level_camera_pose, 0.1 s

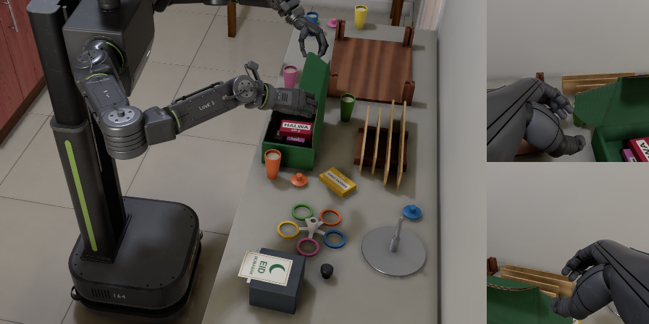R 148 986 1280, 41 73 54, 91 -28 -32, 32, tips 12 17 104, 18 61 105, 4 62 105, -10 63 102, -23 63 91. L 205 1062 1623, -2 75 -66, -100 -1 2, 32, tips 13 -17 104, 17 -62 105, 3 -62 105, -10 -62 102, -23 -64 91. Base. Camera 1257, 0 68 73, 100 0 0
R537747570541573554591472468032t500500500i500500500m500500500r500500500l500500500 L551766656498575434400499502032t500500500i500500500m500500500r500500500l500500500 B500500500

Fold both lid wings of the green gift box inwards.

R542753560531572562593491465033 L560760657499572431400500502032i500499500r499500500
